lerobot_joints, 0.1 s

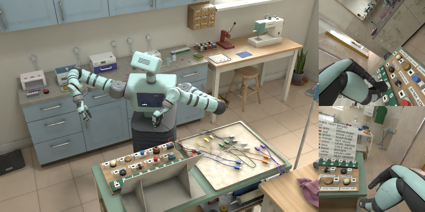R joints 92 122 -66 121 140 -59 47, 433 -327 247, 0 50 -87, 100 0 0, 15, tips 12 20 105, 13 59 106, 5 36 62. L joints 90 66 -40 123 107 -87 56, 472 81 247, 21 -7 -98, -64 75 -19, 6, tips 13 -26 104, 13 -51 105, 5 -38 53. Torso joints 185. Base. Camera 1896 271 1320, -83 -10 -55, -11 99 -2
{"right_j1.pos": 92.2, "right_j2.pos": 121.7, "right_j3.pos": -65.9, "right_j4.pos": 121.0, "right_j5.pos": 140.4, "right_j6.pos": -58.5, "right_j7.pos": 47.1, "right_grip.pos": 18, "right_thumb_x.pos": 12.3, "right_thumb_y.pos": 20.1, "right_thumb_z.pos": 104.9, "right_index_x.pos": 12.5, "right_index_y.pos": 58.6, "right_index_z.pos": 105.6, "right_middle_x.pos": 5.2, "right_middle_y.pos": 36.4, "right_middle_z.pos": 62.3, "left_j1.pos": 90.1, "left_j2.pos": 65.6, "left_j3.pos": -40.4, "left_j4.pos": 123.0, "left_j5.pos": 106.5, "left_j6.pos": -87.1, "left_j7.pos": 55.6, "left_grip.pos": 7, "left_thumb_x.pos": 13.0, "left_thumb_y.pos": -26.1, "left_thumb_z.pos": 104.4, "left_index_x.pos": 12.8, "left_index_y.pos": -50.9, "left_index_z.pos": 105.3, "left_middle_x.pos": 5.3, "left_middle_y.pos": -38.0, "left_middle_z.pos": 52.7, "t1.pos": 185.1, "forward.pos": 0.0, "left.pos": 0.0, "turn_left.pos": 0.0}

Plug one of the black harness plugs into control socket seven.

{"right_j1.pos": 92.2, "right_j2.pos": 121.7, "right_j3.pos": -66.0, "right_j4.pos": 121.0, "right_j5.pos": 140.5, "right_j6.pos": -58.5, "right_j7.pos": 47.0, "right_grip.pos": 18, "right_thumb_x.pos": 12.1, "right_thumb_y.pos": 19.9, "right_thumb_z.pos": 105.1, "right_index_x.pos": 12.4, "right_index_y.pos": 58.9, "right_index_z.pos": 105.6, "right_middle_x.pos": 5.3, "right_middle_y.pos": 36.4, "right_middle_z.pos": 63.0, "left_j1.pos": 87.7, "left_j2.pos": 56.7, "left_j3.pos": -44.5, "left_j4.pos": 117.3, "left_j5.pos": 93.9, "left_j6.pos": -85.0, "left_j7.pos": 51.3, "left_grip.pos": 0, "left_thumb_x.pos": 15.1, "left_thumb_y.pos": -45.9, "left_thumb_z.pos": 97.3, "left_index_x.pos": 17.3, "left_index_y.pos": -31.0, "left_index_z.pos": 97.4, "left_middle_x.pos": 5.2, "left_middle_y.pos": -38.0, "left_middle_z.pos": 52.7, "t1.pos": 185.1, "forward.pos": 0.0, "left.pos": -0.1, "turn_left.pos": 0.0}
